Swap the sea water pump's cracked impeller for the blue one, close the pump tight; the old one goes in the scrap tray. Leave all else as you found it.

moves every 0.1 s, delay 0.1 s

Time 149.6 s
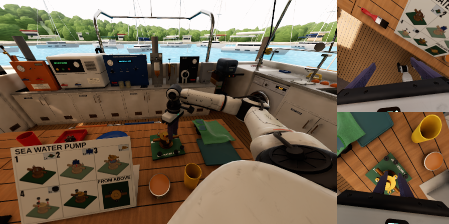C533 R509617364499600501450501414036e577556338 L385575249500600500569500573128e390519175 E454533

R511529486499463499500
R504533494499469500500
R501529498499479500500
R500520500500490500500
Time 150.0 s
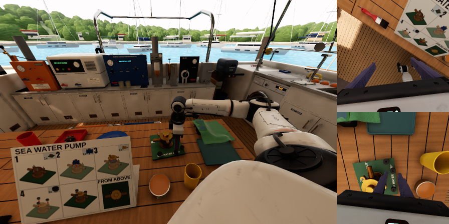C533 R513630359500600500499500400036e584555335 L385575249500600500569500573128e390519175 E454533

R500512500
R500507500
R500504500
hold
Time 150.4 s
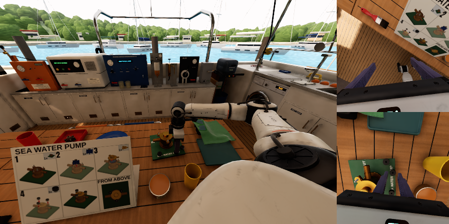C533 R513635359500600500504500400036e583557335 L385575249500600500569500573128e390519175 E454533

hold
hold
R500508501
R499516501
R499519500
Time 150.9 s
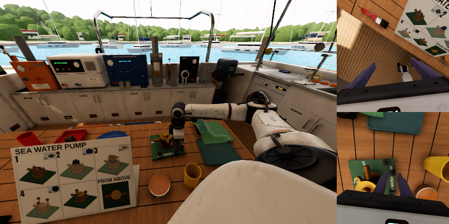C533 R513636359500600500504500400036e583557335 L385575249500600500569500573128e390519175 E454533

R500517500
R500511500
hold
hold
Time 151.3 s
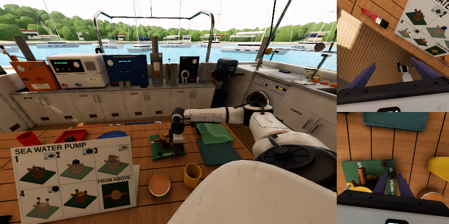C533 R513643359500600500504500400036e582560335 L385575249500600500569500573128e390519175 E454533

R500499500500500500464
hold
hold
hold
hold
